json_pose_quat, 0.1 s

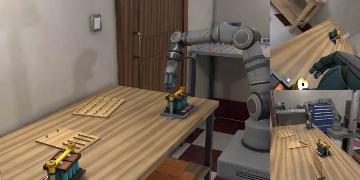R 454 -33 133, 0 0 -100, 0 100 0, 31, tips 13 18 104, 20 61 105, 5 61 105. Base. Camera -134 1259 573, 49 -82 -30, -86 -51 -3
{"arm": {"position": [0.454, -0.033, 0.133], "rotation": [0.002, -0.001, 1.000, 0.000], "gripper": 0.031, "thumb": [0.013, 0.018, 0.104], "index": [0.020, 0.061, 0.105], "middle": [0.005, 0.061, 0.105]}, "base": [0.000, 0.000, 0.000]}

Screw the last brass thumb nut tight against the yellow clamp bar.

{"arm": {"position": [0.454, -0.033, 0.131], "rotation": [0.002, -0.036, 0.999, 0.000], "index": [0.020, 0.061, 0.106]}}
